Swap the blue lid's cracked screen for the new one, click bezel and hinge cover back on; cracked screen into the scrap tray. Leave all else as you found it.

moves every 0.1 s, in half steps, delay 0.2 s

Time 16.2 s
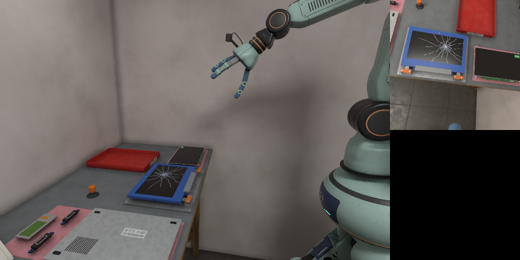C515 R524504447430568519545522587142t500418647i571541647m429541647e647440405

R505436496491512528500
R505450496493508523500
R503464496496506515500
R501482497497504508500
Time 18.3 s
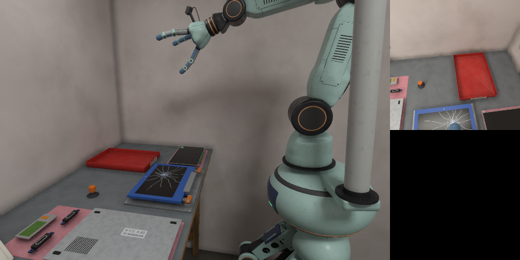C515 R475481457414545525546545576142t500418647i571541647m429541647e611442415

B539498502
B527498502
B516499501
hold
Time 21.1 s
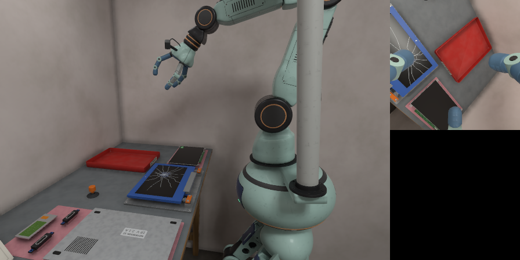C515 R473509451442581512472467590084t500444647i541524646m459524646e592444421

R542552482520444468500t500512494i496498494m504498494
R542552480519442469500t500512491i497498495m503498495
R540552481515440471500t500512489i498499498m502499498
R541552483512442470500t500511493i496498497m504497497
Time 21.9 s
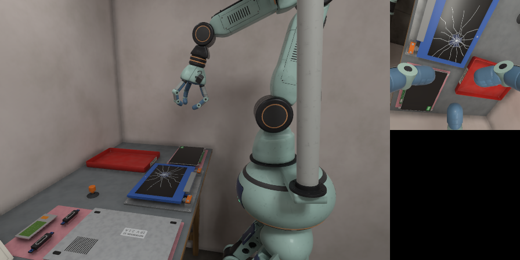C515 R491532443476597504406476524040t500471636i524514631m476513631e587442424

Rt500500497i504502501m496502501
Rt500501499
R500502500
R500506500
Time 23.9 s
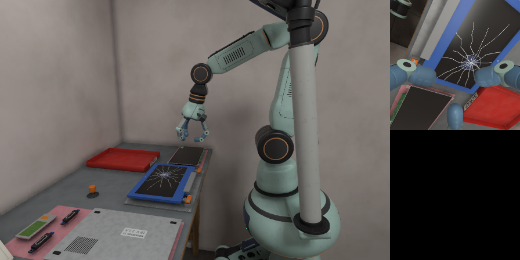C515 R493565442480598504403480516044t500470633i526515632m474515632e585469425

R500546500e500546500
R500544500e500544500
R497540499e502544499
R497542499e502546499
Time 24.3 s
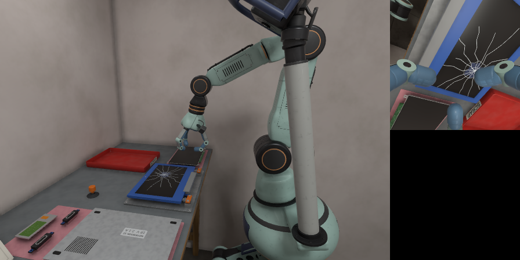C515 R493575442480598504403480516044t500470633i526515632m474515632e584478425

R500544500e502548499
R500544500e504548498
R500542500e504550498
R500542500e504550498
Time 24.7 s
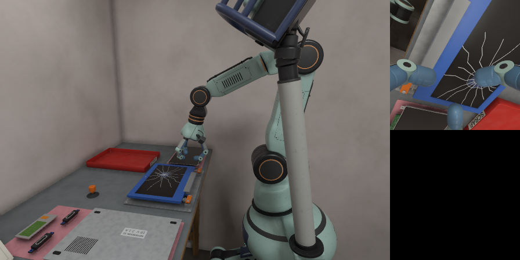C515 R492584442480598504403480516044t500470633i526515632m474515632e585489425

R500540500e505548497
R500540500e505548497
R500536500e508548498
R502530499500500500500e508546498
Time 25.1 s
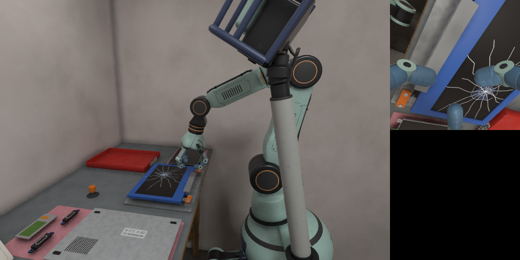C515 R492593442480598504403479516044t500470633i526515632m474515632e585499425

R502520499e508530498
R500512500e502514499
R500506500
hold
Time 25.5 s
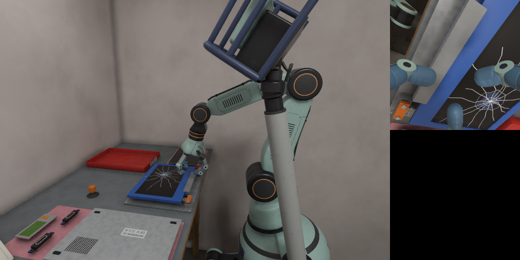C515 R493598442479598504404479516044t500470633i526515632m474515632e587509425

hold
hold
R500522500
R502540499
R502542499
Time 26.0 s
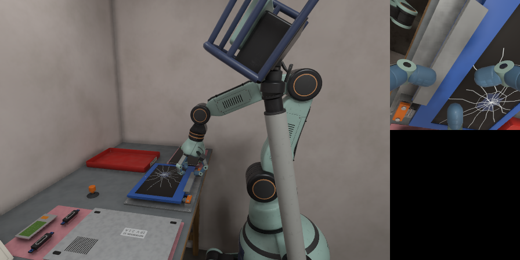C515 R493599442480598504404479516044t500470633i526515632m474515632e587509425

R502534499501502502500
R500526500
R501520502
R500512500
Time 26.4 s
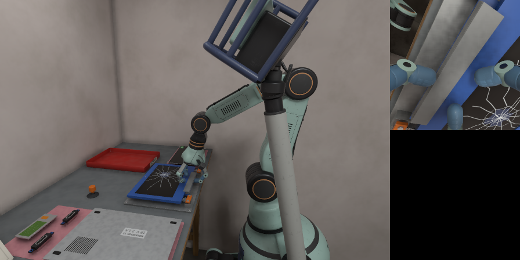C515 R493608442479598504404479517044t500470633i526515632m474515632e584508426

hold
hold
Rt500507500i496497501m505497501
Rt500513500i491494501m510494501
Rt500512500
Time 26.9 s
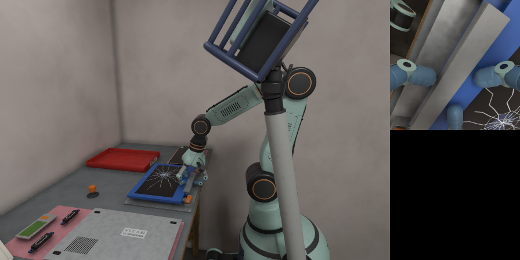C515 R493609442479598504404478517045t500470633i526516632m474515632e583508426

Rt500498499i490494500m510494500
Ri490494500m509494500
Rt500502497i497498498m503498498
Rt500507497i496497496m505497496
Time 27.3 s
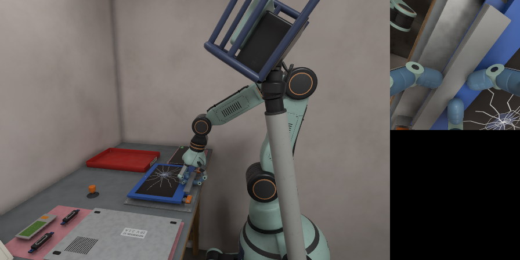C515 R494609442479598504404478517029t500476634i519511633m481511633e583508426

Rt500510496i495496494m507496494
R500504500
Rt500510496i493494495m508494495
hold
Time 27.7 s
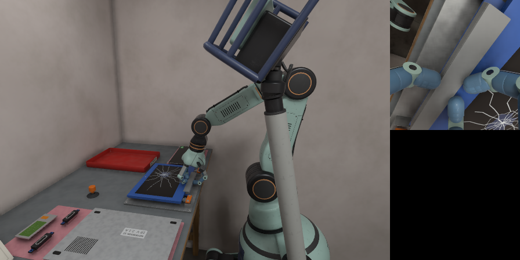C515 R493610442479598504404479517024t500476632i514510631m485510631e583508426

hold
R498496501
R498488501
R494480501
R487478502
R471478505
R460482508
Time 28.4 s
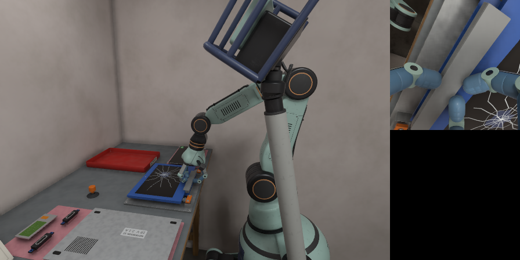C515 R493608442479598504404479517023t500476633i514510631m486510631e583508426

R460488508
R468492506
R484496503
R494498501
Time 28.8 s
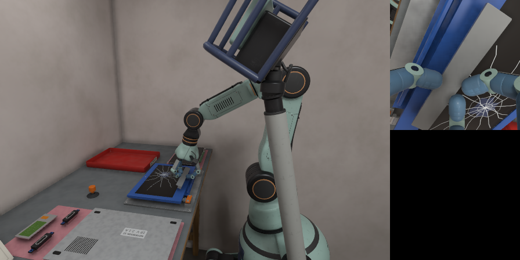C515 R485603443479598504404479517020t500477633i512510630m488510630e577507427

R500500500
hold
R498498501
R483492501
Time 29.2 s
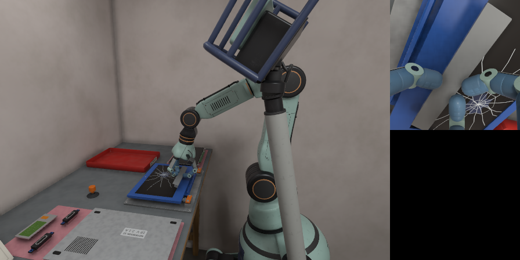C515 R483603444479598504404479517020t500477633i512509630m488510630e575507427

R462486505500498500500
R431484508499496498500
R408486511499494498500
R391492512499490498500
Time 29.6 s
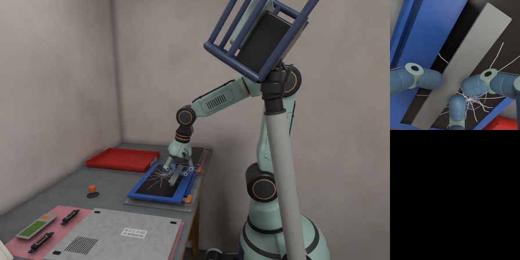C515 R477601444479598504404479516020t500477633i512509630m488510630e572507428

R384498513499488498500
R380502513499488498500
R380504513499488498500
R384508513499490498500
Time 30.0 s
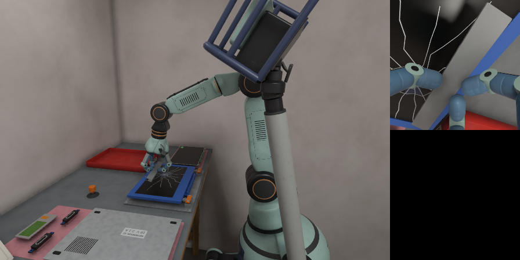C515 R454599447482598502402482509020t500477633i512509630m488509630e549508432

R389514513500490500500
R410528512500492500500
R435542508
R461550505501498502500
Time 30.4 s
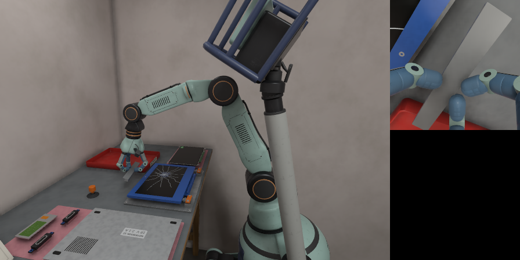C515 R429602449484599500401484501019t500477633i511509629m488509630e525516436

R479548501
R491540500
R498530501
R501516502
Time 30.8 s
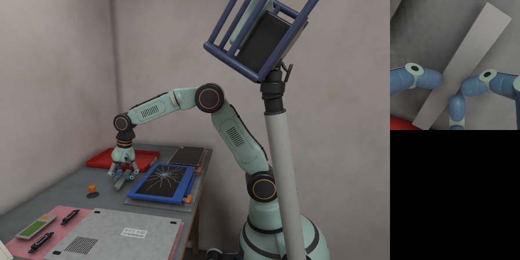C515 R421612450485599500401485500019t500477633i511509629m488509630e513522438

hold
hold
Rt500507497i498496498m503495497
Rt500501499i504499501m496499500
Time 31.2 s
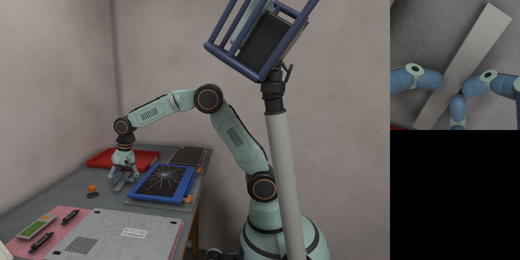C515 R421614450484599500401484500019t500478632i511510629m489511630e512523438

Rt500495500i512504502m489503502
Rt500492501i514505503m486505502
Rt500491502i516505504m485505503
Rt500495501i509503502m491503502
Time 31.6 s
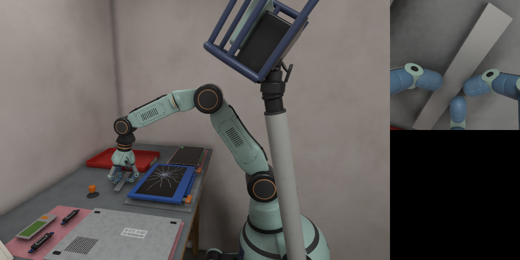C515 R421615450484599500401484500027t500476631i516512630m484512630e512523438

Rt500499501i503501501m497501501
Rt500501500
Ri499500500
hold
hold
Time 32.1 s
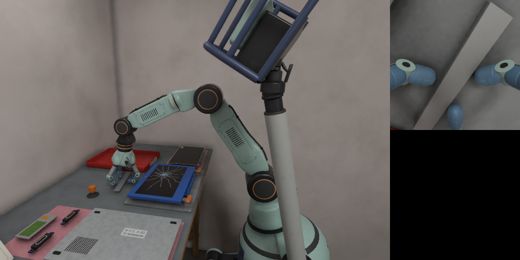C515 R421615450484599500401484500045t500470633i527515633m474516633e512523438

R502470499
R509442500500502496500
R529436500498506487500
R551448500499510479500
R578470501497516466500
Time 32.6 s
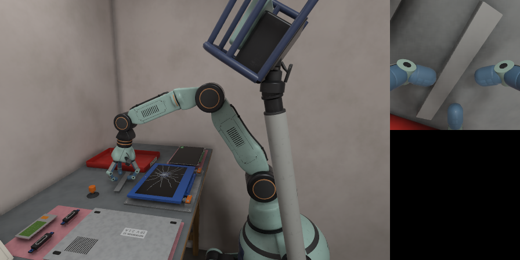C515 R422609450485599500401485501045t500470633i526515633m474516633e514522438

R593490500496520458500
R580504500496518464500
R555510498499512474500
R528508498
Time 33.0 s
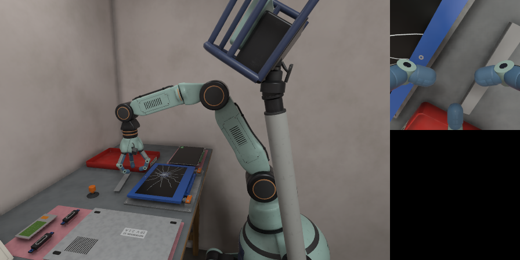C515 R438602450507600498401507511045t500470633i526515633m474516633e518519437

R509504500499502494500
hold
hold
R500516500t500501500i499499500m501499500
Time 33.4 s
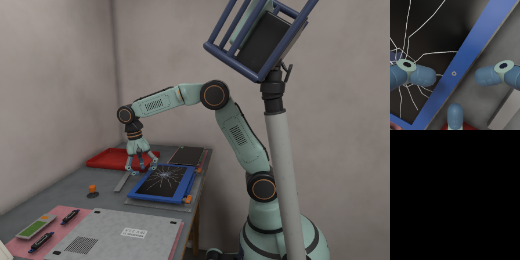C515 R446603450518598497403519517045t500470633i526515633m474516633e518519438

R498530501
R498532501
R500528500
R500524500
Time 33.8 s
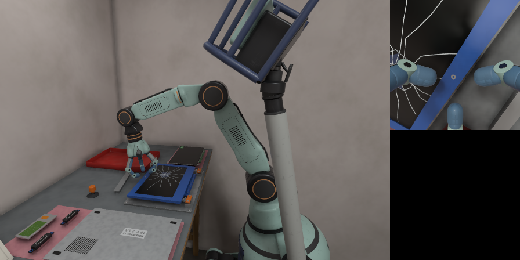C515 R446606450519598497403519517043t500471633i526515633m474515633e517520438

R500520500
hold
hold
hold
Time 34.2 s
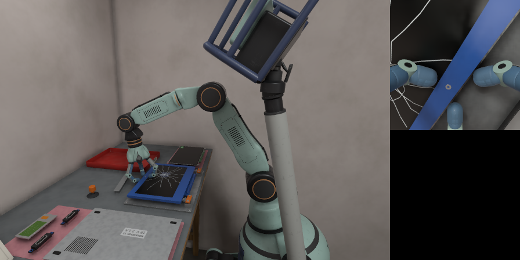C515 R446611450519598497403519517042t500471632i525514633m475515633e515521438

Rt500512501i489494500m510494500
hold
Ri489494500m511494500
Rt500497500i498499498m502499498
Rt500499498i497497496m503497496
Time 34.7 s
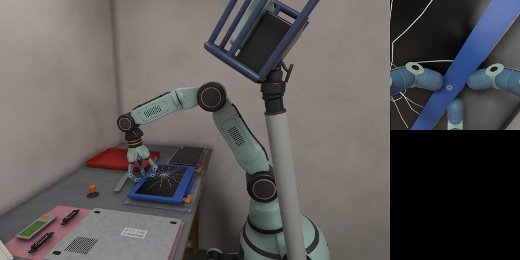C515 R446611450519598496403520517029t500478632i519511634m480512633e515521438

hold
Rt500503500i496497498m504497498
hold
hold
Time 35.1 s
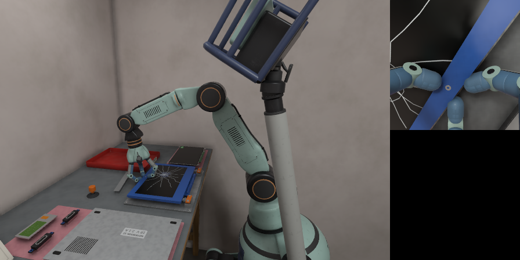C515 R446612450519598496403519517024t500476630i515510631m484510631e515521438

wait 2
R498500501
R498494501
R500492500
R500488500t500505499i497497498m503497498
R500490500
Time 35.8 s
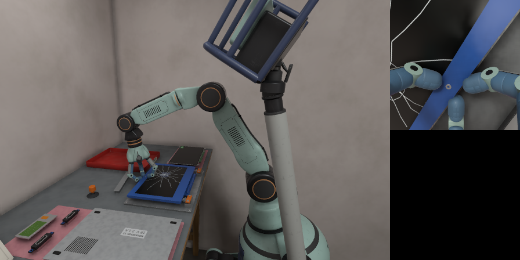C515 R446611450519598496403519517023t500477632i514510632m486510632e515521438

R500490500
R500490500
R500490500
R498490501
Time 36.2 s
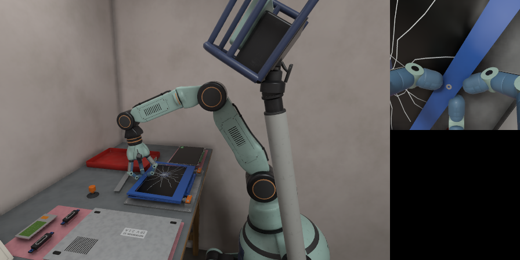C515 R446609450519598497403519517022t500478632i514510632m486510632e516521438

R498490501
R500494500
hold
hold
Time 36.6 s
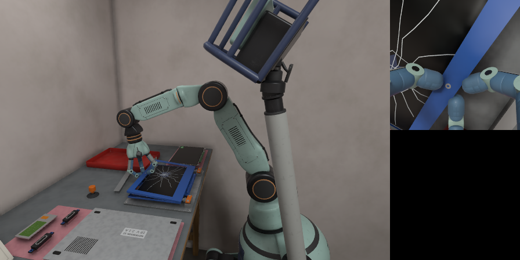C515 R446606450519598497403519517021t500478632i513509632m486509632e516520438

R502474499498500496500
R504448500498500492500
R506434499500500491500
R506432499499500489500t500506497i498497499m502498499
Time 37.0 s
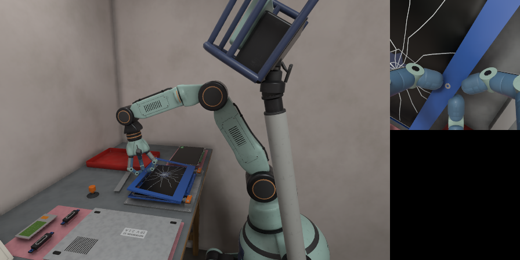C515 R446604450520598496404520517020t500478633i513509631m487509631e517520438

R506426499497500488500
R511428499497500488500i498498500
R508454498
R502484499500500496500
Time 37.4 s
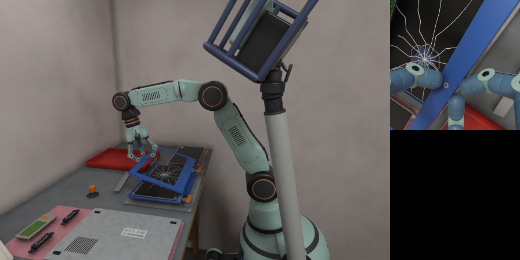C515 R448589450527596495405527516018t500477634i511508630m489508630e517520438

hold
R500502500
R501500497
R495502480
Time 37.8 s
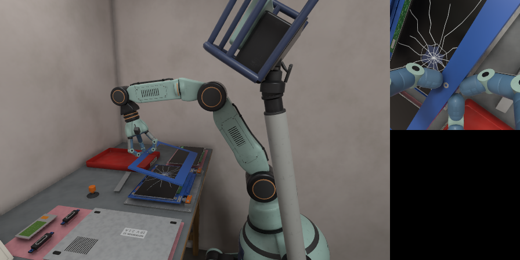C515 R449584450530595495406531516017t500477634i510508630m489508630e516521438

R488504457
R482504429
R478502406
R478500398
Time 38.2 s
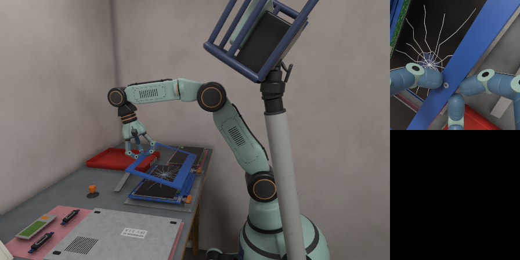C515 R447584443530595495406531516017t500477634i510508630m489508630e515521437

R481498394
R480496392
R480496392
R480500392
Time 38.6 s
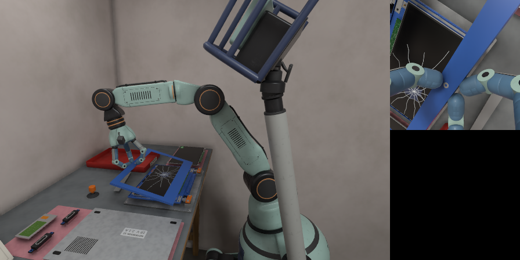C515 R443584421531595495406531516017t500477634i510508630m489508630e511523431

R480504392
R481506394
R481508399
R481508403499500503500
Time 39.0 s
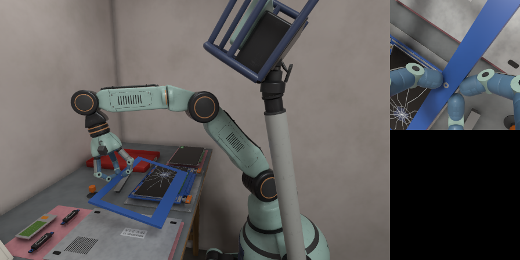C515 R439584397531595495406531516017t500477634i510508630m489508630e505528423

R484512415
R487526435500500504500
R488542457500500509500
R492556477502500513500
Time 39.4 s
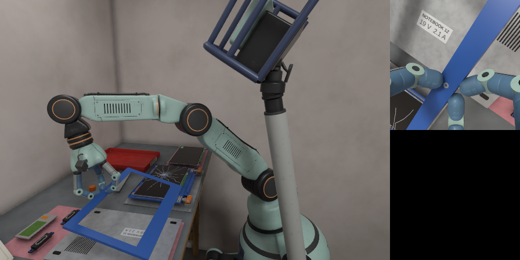C515 R435586377530595495406530516017t500477634i510508630m489508630e498537412

R494564492501500515500
R493566499501500517500
R494560501501500517500
R496544500502500513500t500507497i498496498m503496499
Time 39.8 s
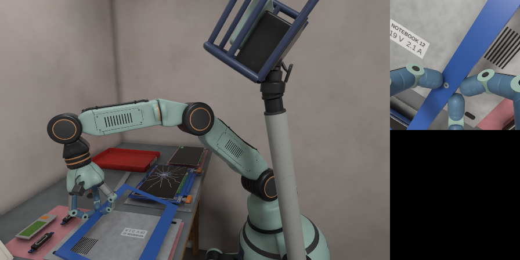C515 R433599372520598497404521517017t500478634i510508631m489508630e499536410

R496530502502500510500
R498516501501500506500
R498506501
hold
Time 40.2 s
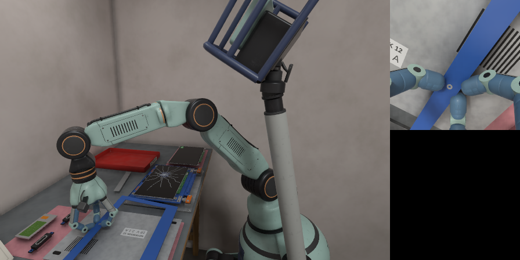C515 R432608373513599498402513517018t500479632i510510633m489510633e502533411

hold
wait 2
R497510499502500508500t500503499i499496497m501496497
R496520500503500516500t500499500i505500499m495500499
R496520502505500520500t500493501i511503499m488503499
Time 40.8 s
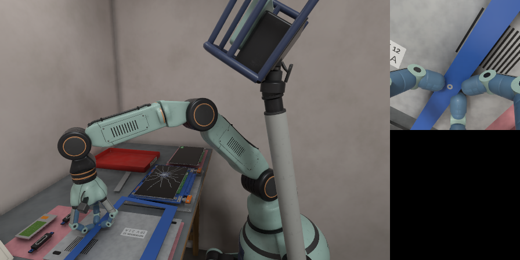C515 R432608373512599497402513517018t500479632i511510633m489510633e502533412

R498514501505500520500t500491502i513504499m487504499
R500510500502498513500t500491502i512503500m488503500
Ri507502501m494502501
R500502500t500498501
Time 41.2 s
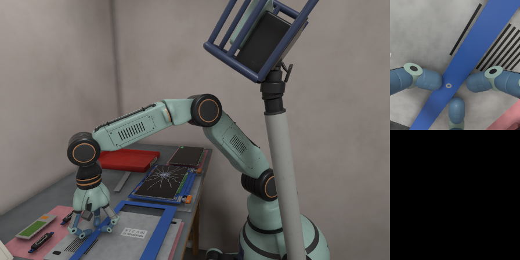C515 R431612373500600500402500517032t500474632i519513632m481513632e506529412

Rt500498502i497498499m503498499
R502502499t500502500i493496497m507496496
R504498498t500506499i489494495m511493494
R506484499t500500501i503502501m497501501
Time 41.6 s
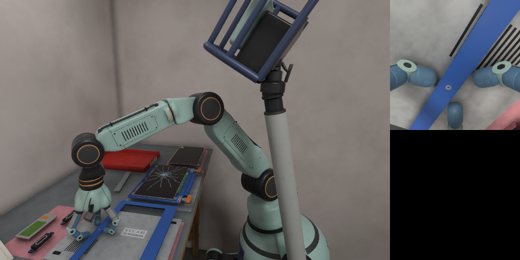C515 R431612373498600500401498517040t500471632i524514632m476514632e506529413

R508466498501502502500
R511444499501502506500t500497501
R513432498501500506500
R513436498501500506500
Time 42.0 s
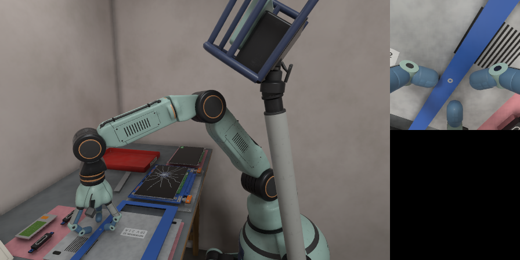C515 R432607372497600500402497517038t500472633i523513632m477513632e508527413

R508450498
R504474500501500502500
hold
hold
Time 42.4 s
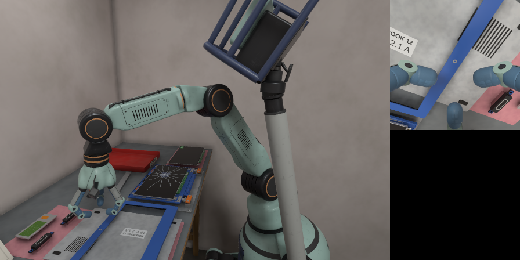C515 R434595372493600501402493517042t500471633i525515632m475514632e514523415

Ri500500501
Rt500494505i506503506m494504506
Rt500482512i520511514m480512514
Rt500462515i531518515m469518515
Rt500460510i536521509m464521509
Rt500465502
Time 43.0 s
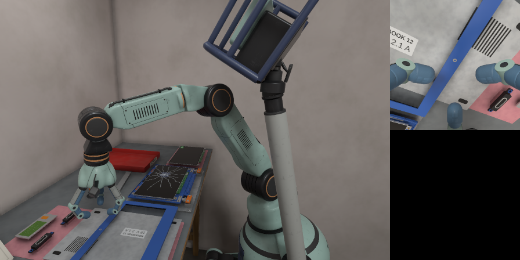C515 R434595372493600501402493517055t500465638i531518639m469518639e514523415

Ri514508499
Rt500491498i508505498m492505498
hold
Rt500500499i502501499m498501499
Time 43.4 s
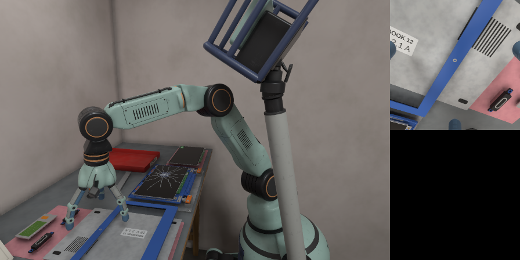C515 R434595372493600501402493517138t500421648i566538648m434538648e514523415

R498496505501506502500t500514500i491495500m509494500
R493492514500514504500i490494500m510494500
R487488528498526510500t500512500i491495500m509495500
R482486542497538512500t500506499i492495499m508495499
